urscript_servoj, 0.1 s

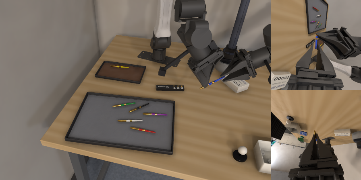R joints 34 4 103 54 57 -86, 331 -45 926, -8 61 -79, -82 -49 -29, 5. L joints 51 -24 148 -3 76 -113, 295 11 948, 35 -80 -50, -4 -54 84, 16. Camera 958 11 1398, -69 -33 -64, -43 90 0
servoj([0.6016, 0.0754, 1.7931, 0.9391, 0.9893, -1.4977]) # right
rq_move(237) # right
servoj([0.8840, -0.4204, 2.5772, -0.0506, 1.3305, -1.9694]) # left
rq_move(200) # left

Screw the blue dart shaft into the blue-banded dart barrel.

rq_move(253) # right
servoj([0.8840, -0.4204, 2.5772, -0.0778, 1.3144, -1.7340]) # left
rq_move(193) # left
